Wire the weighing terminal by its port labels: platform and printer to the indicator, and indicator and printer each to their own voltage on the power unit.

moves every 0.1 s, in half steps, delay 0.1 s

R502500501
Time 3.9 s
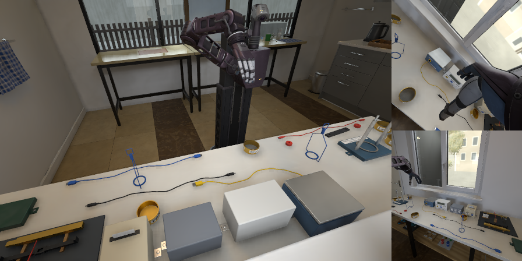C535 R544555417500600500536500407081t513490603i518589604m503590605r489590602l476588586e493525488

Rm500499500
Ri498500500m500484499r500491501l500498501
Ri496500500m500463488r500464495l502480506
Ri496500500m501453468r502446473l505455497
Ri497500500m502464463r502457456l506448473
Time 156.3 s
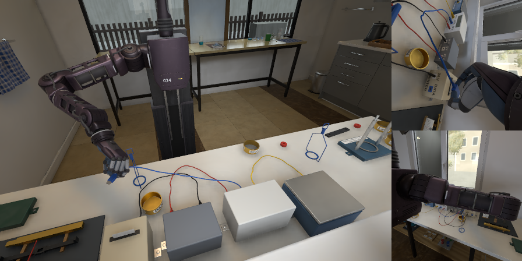C535 R434605339485579440597500475007t514524591i515549592m505538553r492536547l481535543e366556409

hold
hold
hold
hold
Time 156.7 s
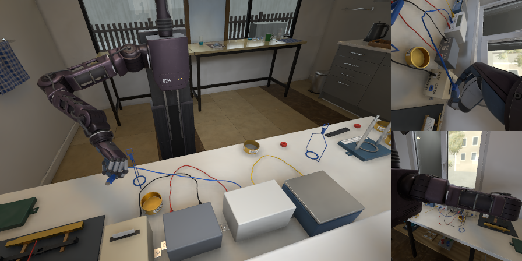C535 R433605339485579441597500475007t514524591i515549592m505538553r492536547l481535543e366555409

R502520494500486500500
R503542485502474501500
R502552480502468501500
R502554480500466500500
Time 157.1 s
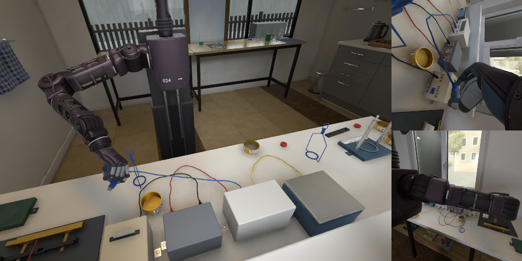C535 R434611336492580440599500487007t514524591i515549592m505538553r492536547l481535543e367556408

R502552480498466499500
R502552477500466500500
R503552478500464500500
R506544485498470499500
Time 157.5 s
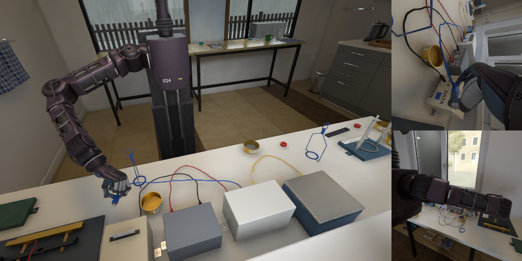C535 R434623331507580440599500512007t514524591i515549592m505538553r492536547l481535543e372560403

R505532489498478499500
R503516495500488500500
hold
hold
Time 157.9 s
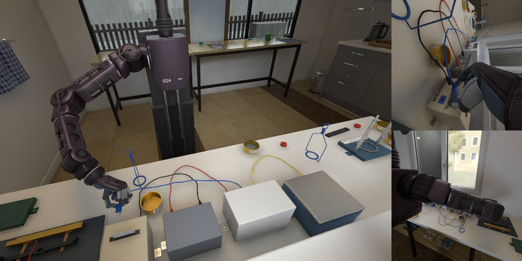C535 R435629329516580442597499525007t514524591i515549592m505538553r492536547l481535543e377568400

hold
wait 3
R502496501
hold
R500498503
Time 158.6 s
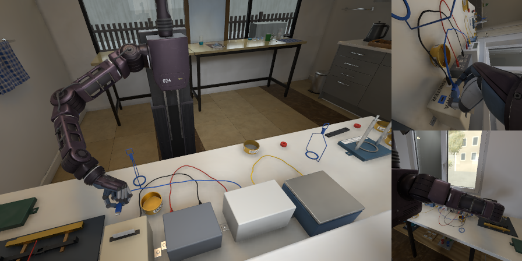C535 R435629329516580442597499525007t514524591i515549592m505538553r492536547l481535543e377568400

hold
R502502501
R503520495498498499500t498501499m500500501r500500501l501499500
R505542489
R506554487498496499500t499501499i501494497m500500502r500499501l501499501
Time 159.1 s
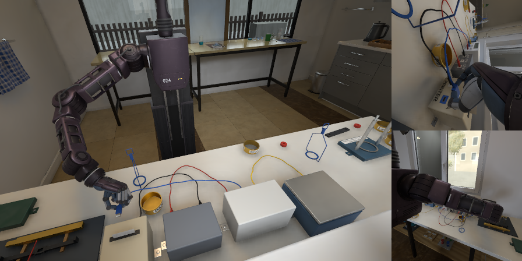C535 R435632328517579441597499526007t514523591i515549592m505538553r492536548l482535543e378569400

R506556485r500499501
R506542485
R506526485500500500500m500499501l500500501
R504510491r500500501
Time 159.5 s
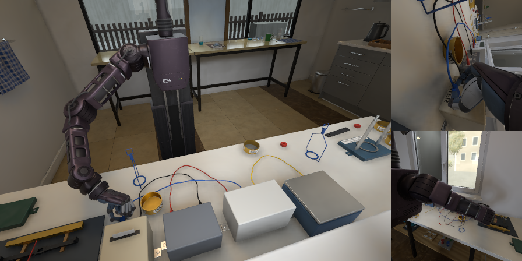C535 R436642324518579441596498528007t513523591i515549592m505538555r492535549l482534544e386578398

hold
R502498501
Rm500500501
hold
R504496498t500502499i501494497
R503496495m500501499r500500499
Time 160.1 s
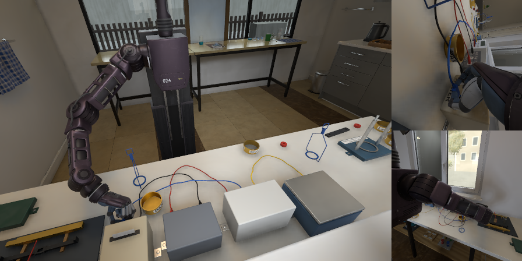C535 R437643323518579441596498528007t513523591i515549592m505537556r492535550l482534545e389579397

R503498495l500500499
R503498495
R503498495
R503498495
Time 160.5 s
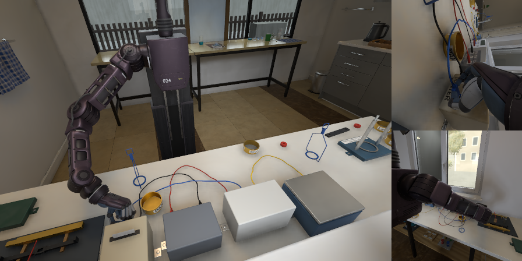C535 R437643322518579441596498528007t514523591i515549592m505538555r492535549l482534544e390579396

R505498493
R505498493t499503498i501493496m500500499r500501499
Rt499504498i501492496l500501499
Rt499505497i502491495m500500498r500501499
